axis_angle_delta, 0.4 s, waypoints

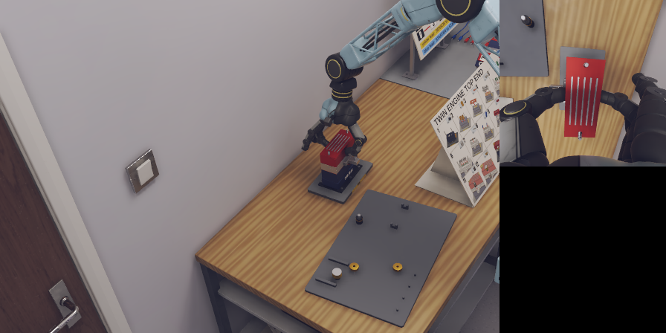R 801 -31 128, 0 21 -98, 99 16 3, 49, tips 0 -38 162, 30 95 176, 0 35 162, -30 94 176. Camera -174 1180 1424, 58 -50 -65, -73 -66 -14

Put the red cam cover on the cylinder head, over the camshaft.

position: 0.0 -0.1 0.6; rotation: 0.11 0.01 0.99 0.1; gripper: 5.3; thumb: 0.0 -0.2 0.4; index: 0.0 0.0 0.0; middle: 0.0 0.2 0.4; ring: 0.0 0.1 0.0
